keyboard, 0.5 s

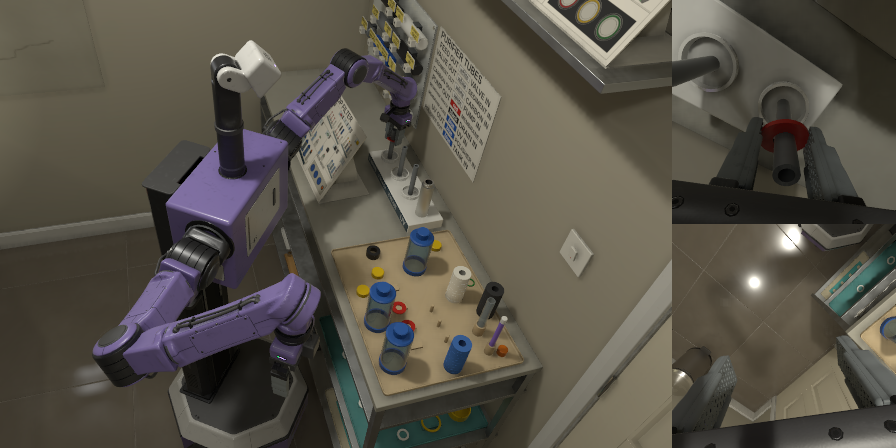R -17 966 554, 0 100 0, 34 0 94, 94. L 296 1236 1652, -2 100 0, -62 -1 78, 40. Base. Camera 1366, 5 72 70, 100 -7 0

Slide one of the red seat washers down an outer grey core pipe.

L> f23 z18
